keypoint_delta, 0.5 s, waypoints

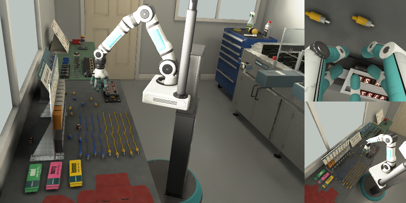R -294 800 1851, 0 100 0, 35 0 94, 44, tips 0 -30 147, 28 -9 147, 18 24 146, -18 24 147, -28 -9 147. Base. Camera 883, 4 42 90, 100 -8 0

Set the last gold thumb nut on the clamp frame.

R433500509551500509445500491t500500500i500500500m500500500r500500500l501501500 B500500500
